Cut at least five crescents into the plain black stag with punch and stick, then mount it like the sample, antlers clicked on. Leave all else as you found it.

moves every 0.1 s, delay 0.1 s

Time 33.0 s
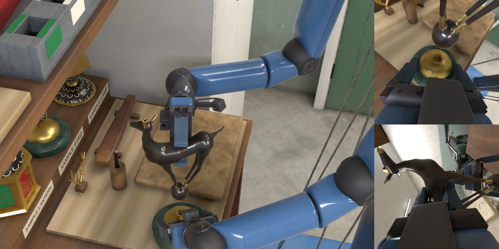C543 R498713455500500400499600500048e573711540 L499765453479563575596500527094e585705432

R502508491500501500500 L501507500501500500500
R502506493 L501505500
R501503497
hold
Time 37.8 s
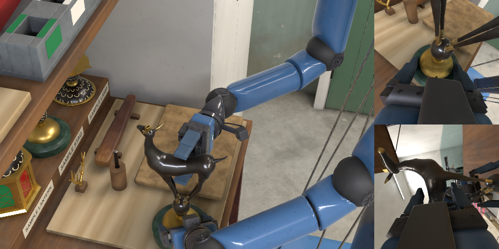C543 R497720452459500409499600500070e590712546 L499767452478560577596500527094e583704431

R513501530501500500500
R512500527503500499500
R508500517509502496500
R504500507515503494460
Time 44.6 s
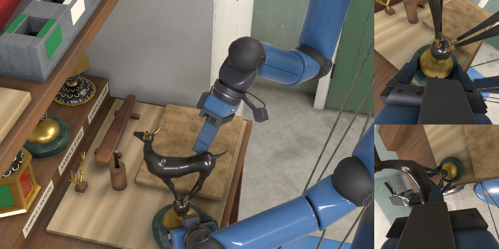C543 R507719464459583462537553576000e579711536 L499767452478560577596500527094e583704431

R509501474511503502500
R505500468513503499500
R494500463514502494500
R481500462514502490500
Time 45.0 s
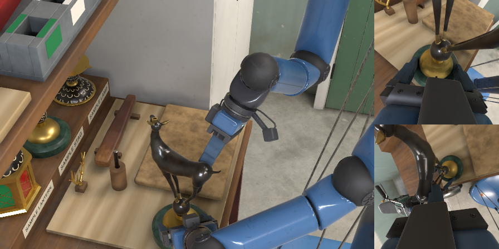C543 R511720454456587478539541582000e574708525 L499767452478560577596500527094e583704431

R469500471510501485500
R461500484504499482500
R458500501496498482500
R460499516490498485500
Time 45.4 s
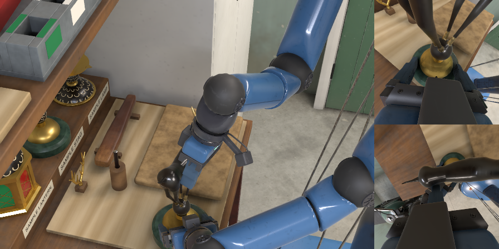C543 R499720441475597492546519587000e557696504 L499767452478560577596500528094e583704430

R468500529486498490500
R479500538483499495500
R495501542482499501500
R511501541483500507500
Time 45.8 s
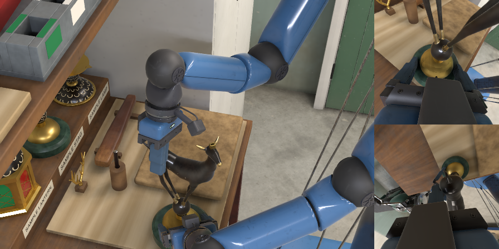C543 R485719452492596473548528583000e547695513 L499767452478560577596500527094e583704430

R526501533488502513500
R536502523494503517500
R542502507500504517500
R542501492506504516500
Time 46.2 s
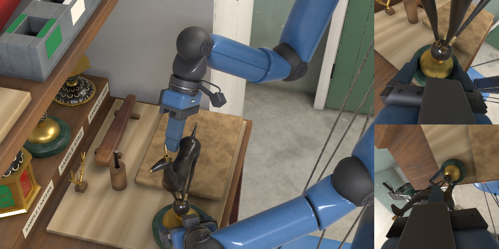C543 R495719467475586456542551575000e567708531 L499767452478560577596500527094e583704430

R535500478511504512500
R525500466515505508500
R511501459517504501500
R496501457517503494500
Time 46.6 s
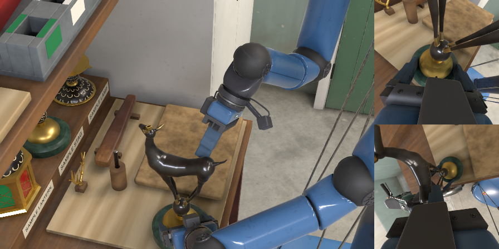C543 R510719459456585471538547580000e577710530 L499767452478560577596500527094e583704431

R480500462514502489500
R469500471509500485500
R460499487502499482500
R457499502496498482500
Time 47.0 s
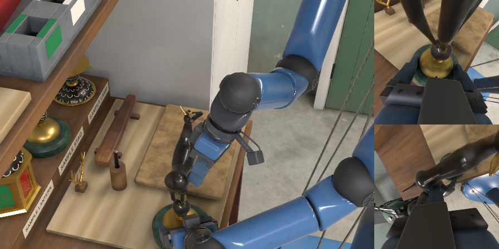C543 R503720442469595492546523586000e562699507 L499767452478560577596500527094e583704431

R461500518490498485500
R468500530485498489500
R482500539482498496500
R497500542482499502500
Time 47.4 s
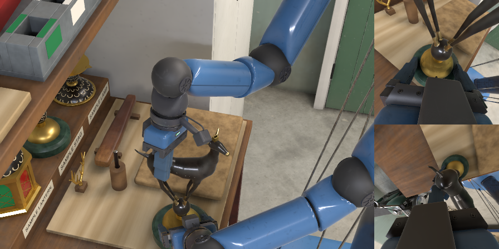C543 R486720448492597479548523585000e547693509 L499767452478560577596500527094e583704430

R513501539485501509500
R526501533488502514500
R537502521494503516500
R542501507500504517500
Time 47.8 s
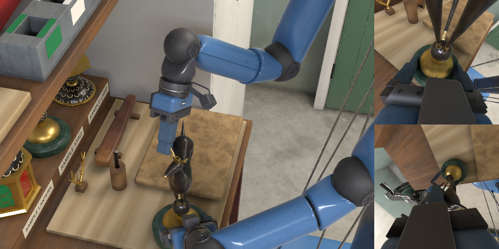C543 R491719465481588456544547576000e561706528 L499767452478560577596500527094e583704430

R541500490507505516500
R535501476512505512500
R522501465516504506500
R509501458517503500500
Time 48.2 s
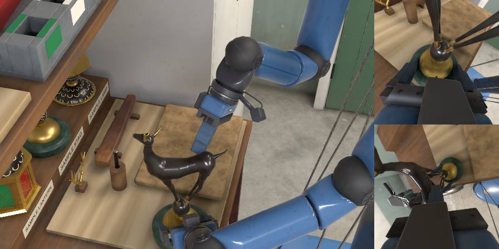C543 R508719462458584466538550578000e578711534 L499767452478560577596500527094e583704431

R494500457516503494500
R480500463514502489500
R467500475508500484500
R459500488502499482500
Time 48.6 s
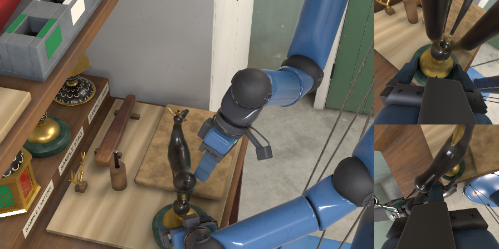C543 R506720445463592489544527586000e566702511 L499767452478560577596500527094e583704431

R458499504495498483500
R461499518489498485500
R470500532485498490500
R482500540482498496500
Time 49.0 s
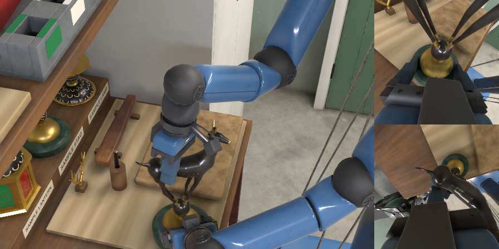C543 R489719445488598484548520586000e548693506 L499767452478560577596500527094e583704430

R499501542482500503500
R513501539484501509500
R523502530489501511500
R526503520495502512500
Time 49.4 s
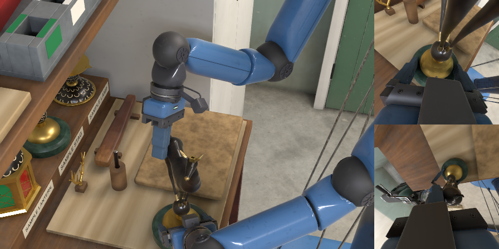C543 R487719462486590459546543578000e555703524 L499767452478560577596500527094e583704430

R524502511498502511500
R520500505500502508500
R514500500501502506500
R510500499501501504500
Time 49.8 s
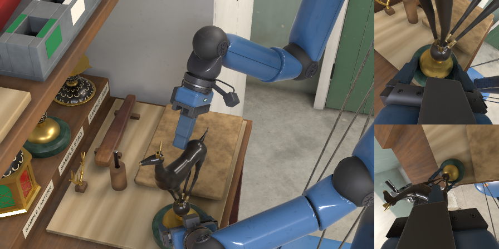C543 R498719468471585455541553574000e571710534 L499767452478560577596500527094e583704430

R505500499
hold
R501501499500500500500
hold
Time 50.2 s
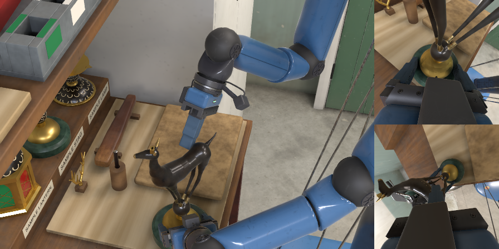C543 R500719468467584456539554574000e574710535 L499767452478560577596500527094e583704430

R500500500
hold
L501504500
R500500499 L501506500
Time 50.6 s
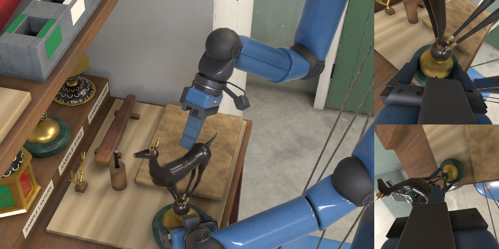C543 R501719468467584456539554574000e575710535 L499767452478560577596500527094e583704431

R503500499501500501500 L501507501
R507501498501501502500 L501508501
R507501497501501503500
R507500496502501503500
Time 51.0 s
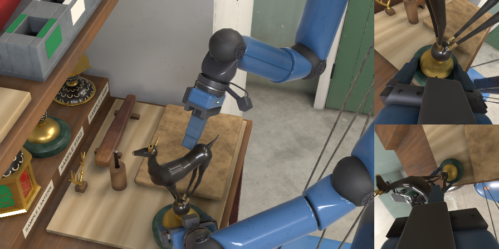C543 R502719468465583457539554574000e576710536 L499767452478560577596500527094e582704430

R507500495502501502500
R508501495502500502500
R507501495502500501500
R506501496
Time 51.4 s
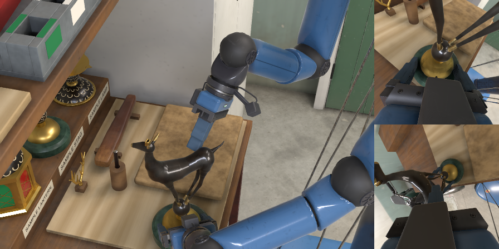C543 R505719466460583460538554575000e578711536 L498767452478560577596500527094e582704430

hold
R503500497500499500500
hold
hold
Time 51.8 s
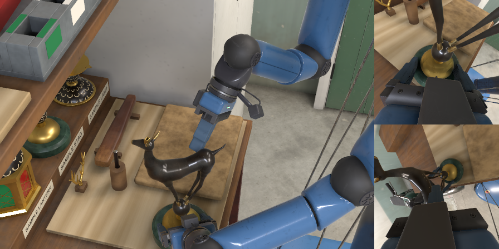C543 R506719466459583461538554575000e579711536 L498767452478560577596500527094e582704430

R497496500 L504504498
R492491503501498499500 L504500496
R487483506501493503500 L503495494
R484479508502488506500 L502489492
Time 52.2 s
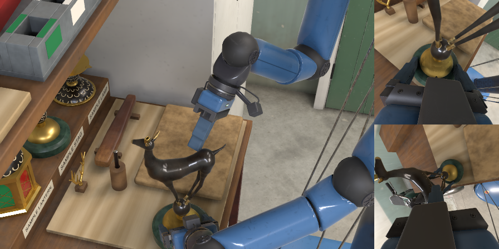C543 R504717466460583461537553576000e577711535 L500767451478560577596500527094e584705430

R482479510502486508500 L503483488
R481480511503485508530 L504478485
R479484511503485508500 L505475485
R477488511502486509500 L504474487501499500500
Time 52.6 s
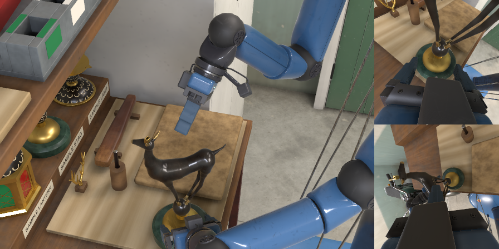C543 R497708470460580456515553583000e572710533 L501759446478561576596500528094e586705429

R475493512502485509500 L501473489501498500500
R474498513503485509500 L500471492502497501500
R474503514503485509500 L499470495503496502500
R476506514503485508500 L499471497503495501500
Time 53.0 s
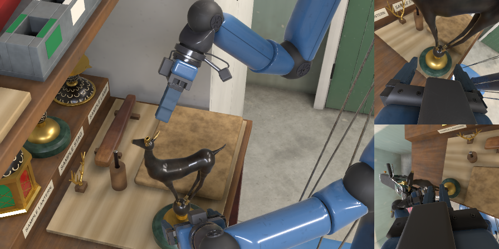C543 R486705476460577450488550586024e566708534 L501747441475560576595500530094e589706429

R477509513503485508500 L498470499503494501500
R477510512503485509500 L497469500503494502500
R477511512503486509500 L497469500503494502500
R477513512503486509500 L497470500503494501500
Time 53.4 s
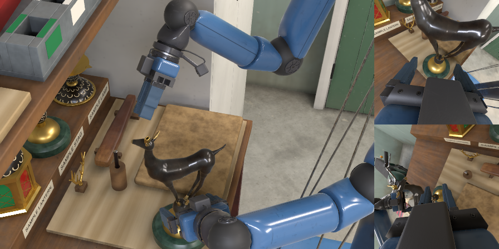C543 R475709482463574444462543582030e561707536 L500734440467556576592501539094e592707430

R477513512502485509500 L497470500503495502500
R478513513502485509500 L497470499503495502500
R478513513503485509500 L497470498503494501500
R478512512503485509500 L497469498503494502500
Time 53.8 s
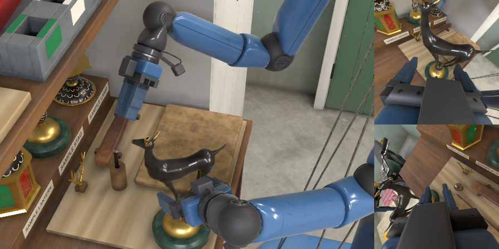C543 R465715487467572439439534572030e555705539 L499720440459552575588501547094e593708430

R478512512503485508500 L497469497503495502500
R478512513503485508500 L498470495503495502500
R477511513503485509500 L498470494503494502500
R477510513503485509500 L498470494503494501500
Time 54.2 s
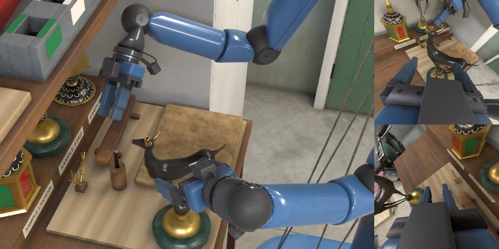C543 R455720493473571435421522557030e547702541 L498707438452548573584501554094e593708429

R477508513503486509500 L499470494503495501500
R476507514503486509500 L499470494503495502500
R476507514503485509500 L499470494503494502500
R478505513503486508500 L499472495503495502500
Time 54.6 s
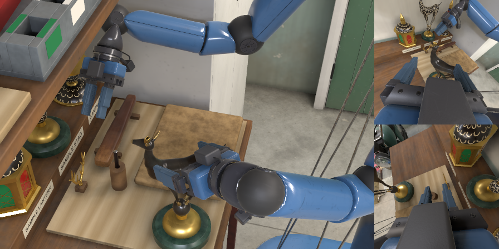C543 R444724498479570432408508538030e536695543 L497693435444543571579500562094e591707427

R487502508502492505500 L500483497501497501500
R496500503
L501499500
hold
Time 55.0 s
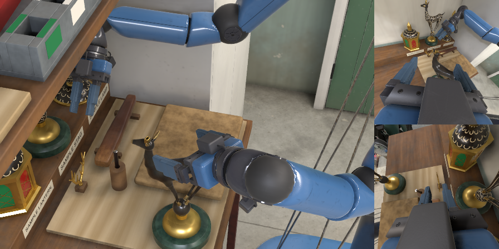C543 R438726502482570431403500525030e528689544 L497686434440541569575500566094e590706426

hold
hold
L499501500
hold
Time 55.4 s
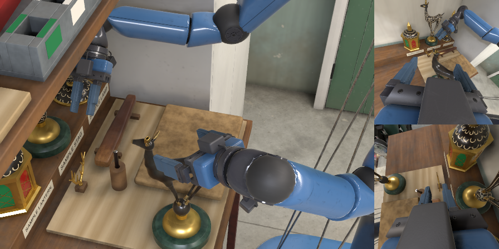C543 R438726502482570431403500525030e529690544 L497686434440541569575500566094e590706426

hold
L501500500
hold
hold
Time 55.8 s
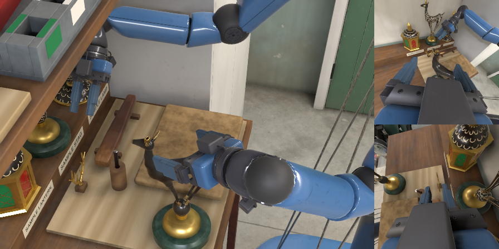C543 R438726502482570431403500525030e529690544 L497686434440541569576500566094e590706426

R500502500 L500502500
R500508500e499507500 L500507500e501508500
R500515500e499516500 L500515500e500516500
R500521500e500521500 L500521500e501521500
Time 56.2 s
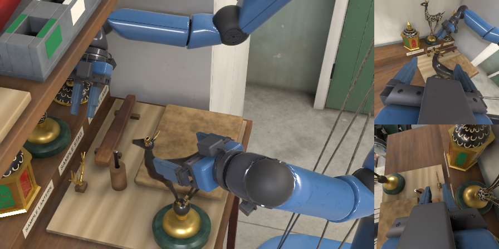C543 R438728502482570431403500525030e529691544 L497689434440541569575500566094e590707426

R500525500e500520500 L500526500e503522501
R500523500e500520500 L500524500e502521501
R501521500e500520500 L500520500e501520500
R500518500e500519500 L500518500e500519500
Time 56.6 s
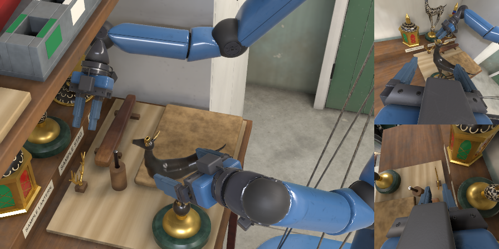C543 R438739502482570431403500525030e529700544 L497699434440541569575500566094e591717427

R500518500e499519500 L501518500e500519500
R500518500e499519500 L501518500e500520500
R501519500e500520500 L500519500e500520500
R500516500e500520500 L500515500e498519499
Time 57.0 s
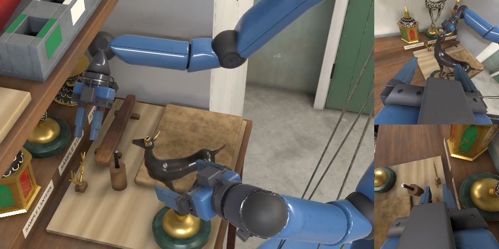C543 R438747502482570431403500525030e529708544 L497708434440541569575500566094e591725427

R500509500e499515500 L500508500e497515498
hold
hold
hold
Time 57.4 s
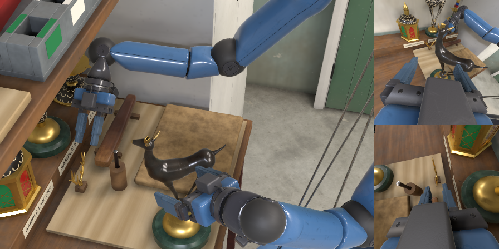C543 R438751502482570431403500525030e528715544 L497711434440541569575500566094e590731426

hold
R500502498500499500497
R497512487500499500497
R494523476
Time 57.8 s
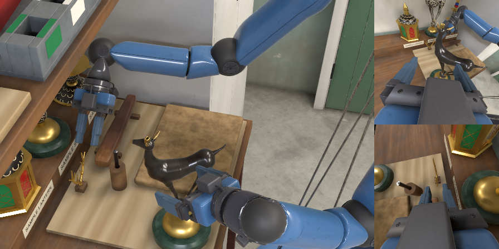C543 R438752501483570431403500525030e528714544 L497711434440541569576500566094e590731426

R494527473
R494525474
R495522479
R496517485
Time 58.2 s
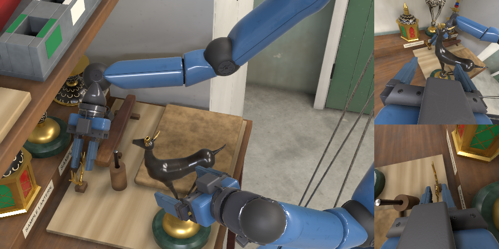C543 R435763489483570431403500524027e524710539 L497711434440541569575500566094e590731426

R498512489
R499507493
R499503496
hold
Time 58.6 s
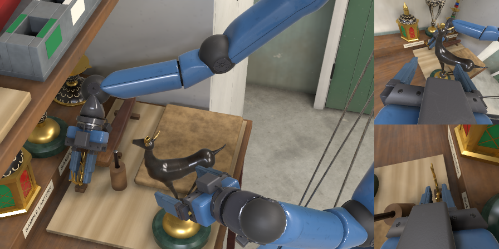C543 R434768485483570431403500524027e521706536 L497711434440541569575500566094e590731426

hold
R501500501501500500473
hold
R500500500500500500500
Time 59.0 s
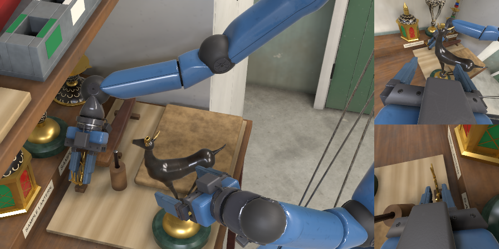C543 R434768485483571432403500524027e521706536 L497711434440541569576500566094e590731426

hold
hold
R501500500
hold
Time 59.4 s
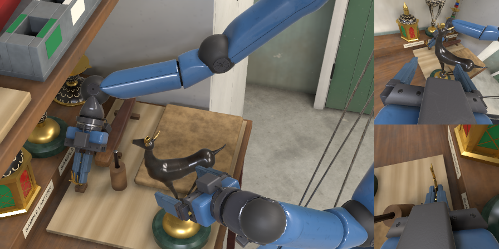C543 R434768485483571432403500524008e521706536 L497711434440541569576500566094e590731426

hold
R501493500
R501484499
R504469496500501500500
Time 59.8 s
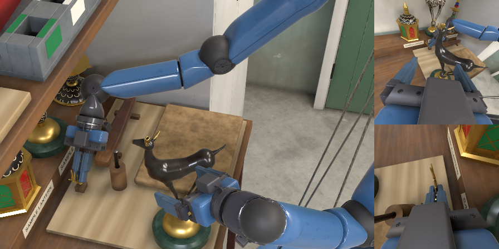C543 R434766485483571432403500524008e521707536 L497711434440541569576500566094e590731426

R507458493500503500500
R510454489500503500500
R512454485499503500500
R514455483499503500500
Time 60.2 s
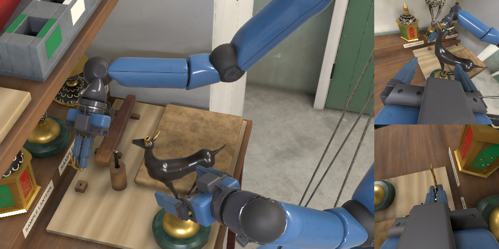C543 R437748481480571433404500529008e527712535 L497711434440541569576500566094e590731426

R515456481499503500500
R517458480500503500500
R519459479500503500500
R520459479500503500500
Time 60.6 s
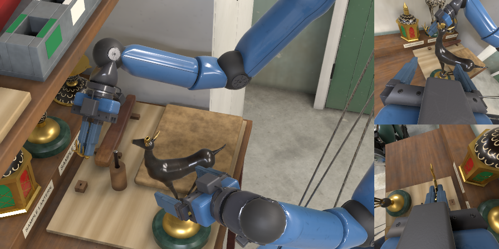C543 R444729473476571434406500534008e531715531 L497711434440541569576500566094e590731426

R521459480500504500500
R522459481499504500500
R523460482499503500500
R525461483500503500500
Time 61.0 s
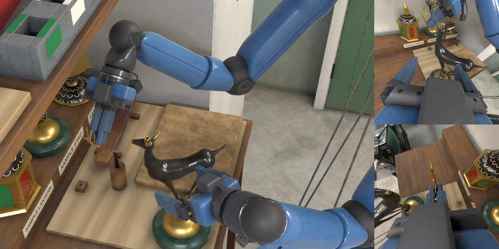C543 R454711464472570435408500539008e532715526 L497711434440541569576500566094e590731426

R527462485500503500500
R530463487500503499500
R532465487500503499500
R535470485500503500500
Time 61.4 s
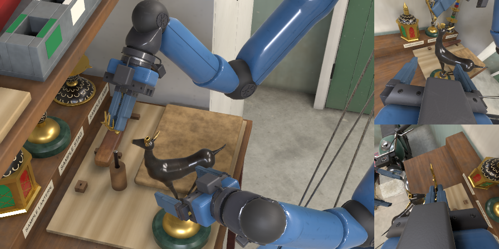C543 R466694457469571437410500544008e532713519 L497711434440541569576500566094e590731426

R536479484500503500500
R528491486
R518501489
R508504494
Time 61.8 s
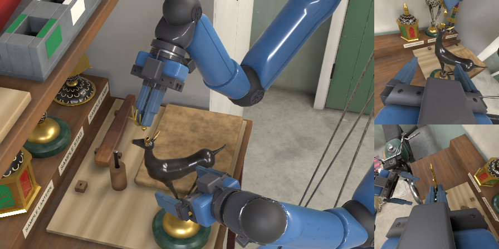C543 R480687451467571438412500547008e536712512 L497711434440541569576500566094e590731426

hold
hold
hold
hold
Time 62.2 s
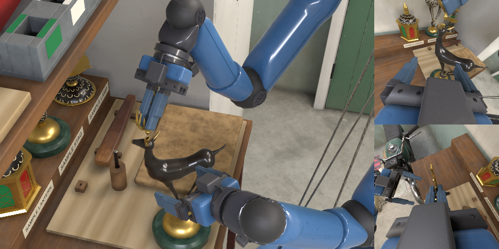C543 R481688450467571438412500547008e537713511 L497711434440541569576500566094e590731426

hold
R501499500
R501499500
hold
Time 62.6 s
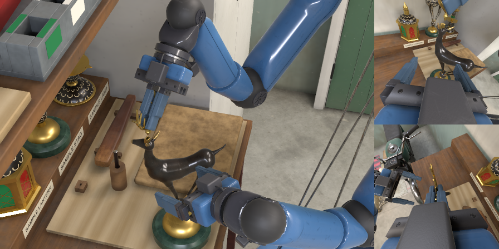C543 R481688450467571438412500547008e537713511 L497711434440541569576500566094e590731426

hold
R500502500
R499504499
R499504499
hold
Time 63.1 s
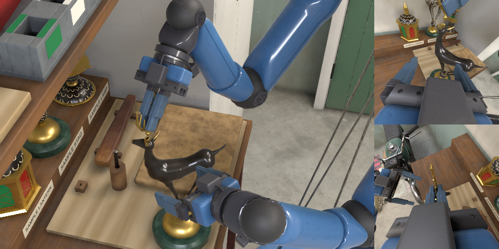C543 R481689450467571438412500547008e538713512 L497711434440541569576500566094e590731426

hold
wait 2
R500502501
R499504501
R500504500
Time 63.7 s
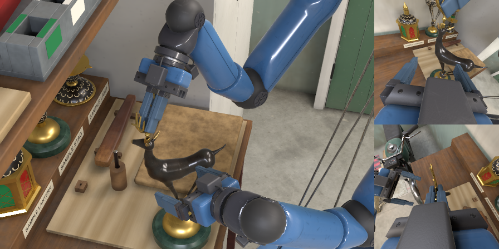C543 R480690450467571438412500547008e538714512 L497711434440541569576500566094e590731426

R500504500
R500504500
R500504500
R501505500
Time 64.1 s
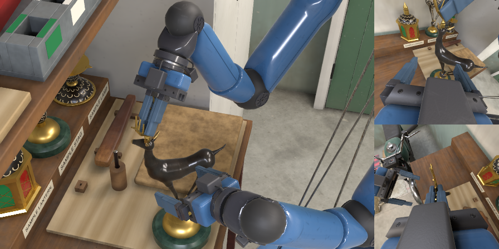C543 R480692450467571437412500547008e539715513 L497711434440541569576500566094e590731426

R501507500
R500509500
R500512500
R500513500
